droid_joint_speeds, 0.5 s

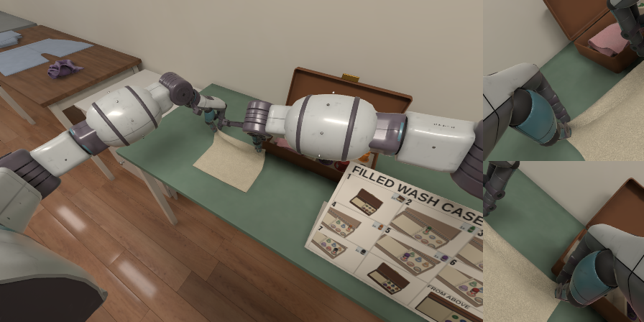R joints 103 12 -102 95 40 -76 92, 723 172 102, 4 0 -100, 100 4 4, 0, tips 20 43 154, 25 65 155, 9 56 79. L joints 55 56 -34 98 62 -57 2, 759 370 102, 5 -3 -100, -92 39 -6, 0, tips 19 -44 154, 25 -65 155, 9 -55 79. Torso joints 490. Base. Head 22 49. Camera 183 29 652, 60 25 -76, 38 -93 0

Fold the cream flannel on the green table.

[0.00, 0.00, 0.00, 0.00, 0.00, 0.00, 0.00, 1.00, 0.000, 0.000, 0.000, 0.000, 0.000, 0.000, 0.000, 0.000, 0.000, 0.00, 0.00, 0.00, 0.00, 0.00, 0.00, 0.00, 1.00, 0.000, 0.000, 0.000, 0.000, 0.000, 0.000, 0.000, 0.000, 0.000, 0.000, 0.000, 0.000, 0.000, 0.00, 0.00]
